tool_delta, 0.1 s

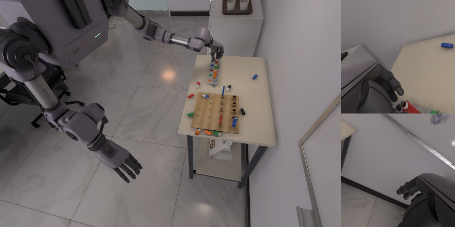R -236 641 296, 0 100 0, 88 0 -47, 96, tips 15 -12 123, 26 105 124, 5 106 125, -16 106 122, -40 102 103. L 237 735 1062, 5 100 -2, -85 4 -53, 27, tips 15 -25 124, 22 -69 125, 5 -66 125, -12 -41 60, -27 -39 53. Base. Camera 849, -8 77 63, 100 10 0

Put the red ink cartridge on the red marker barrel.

R500500500 L516510472499500507502t500501500i500499500m500497500r500501504l500501504 B500500500
